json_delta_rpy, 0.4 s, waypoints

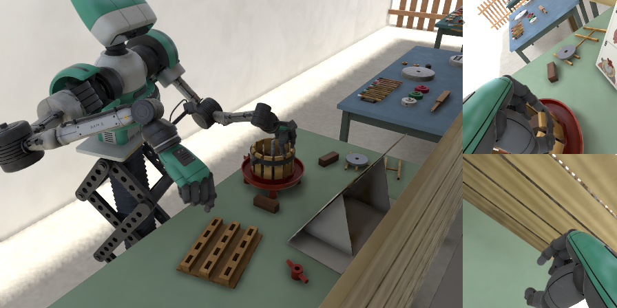R 485 -460 1160, 0 0 -100, 94 -34 0, 23, tips 15 20 124, 15 73 125, 6 43 74, -10 40 66, -22 39 60. L 561 140 965, 12 10 -99, -31 -94 -13, 23, tips 15 -21 124, 15 -73 125, 6 -43 74, -10 -40 66, -22 -39 59. Base. Camera 795 -1081 1695, -30 80 -52, 94 33 -3

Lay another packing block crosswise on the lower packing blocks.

{"right": {"position": {"x": 0.5, "y": 1.0, "z": 0.1}, "rotation": {"roll": -0.1, "pitch": 0.0, "yaw": 0.0}, "thumb": {"thumb_x": 0.4, "thumb_y": -0.1, "thumb_z": 0.1}, "index": {"index_x": -0.1, "index_y": -0.3, "index_z": 0.0}, "middle": {"middle_x": 0.0, "middle_y": 0.1, "middle_z": 0.3}, "ring": {"ring_x": 0.0, "ring_y": -0.1, "ring_z": -0.8}, "little": {"little_x": 0.2, "little_y": -0.1, "little_z": 0.0}}, "left": {"position": {"x": 0.3, "y": 0.7, "z": -0.3}, "rotation": {"roll": -0.1, "pitch": 0.0, "yaw": 0.0}, "grip": 0.24, "thumb": {"thumb_x": 0.1, "thumb_y": 0.2, "thumb_z": 0.0}, "index": {"index_x": -0.1, "index_y": 1.0, "index_z": -0.1}, "middle": {"middle_x": 0.0, "middle_y": 0.0, "middle_z": 0.1}, "ring": {"ring_x": -0.1, "ring_y": 0.1, "ring_z": 0.2}, "little": {"little_x": 0.6, "little_y": 0.1, "little_z": 0.1}}, "base": {"forward": -22.2, "left": -60.4, "turn_left": 0.0}}
